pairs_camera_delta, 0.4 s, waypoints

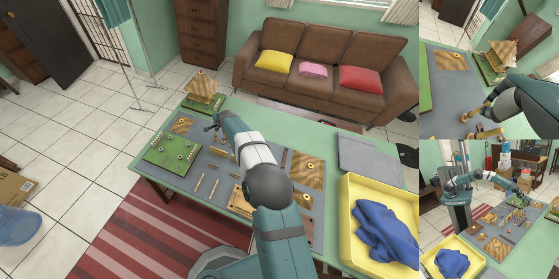R 35 -62 876, -1 54 84, -15 -84 53, 0, tips 15 36 124, 16 56 126, 7 44 67. Base. Head 72 54. Camera 803, 0 -58 -81

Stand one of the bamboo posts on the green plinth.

position x=-2 y=-20 z=-24 grip=+1 thumb thumb_x=+1 thumb_y=+10 thumb_z=-3 index index_x=+2 index_y=-11 index_z=-4 middle middle_x=+0 middle_y=+0 middle_z=-4 | base forward=+0 left=+0 turn_left=+0.0
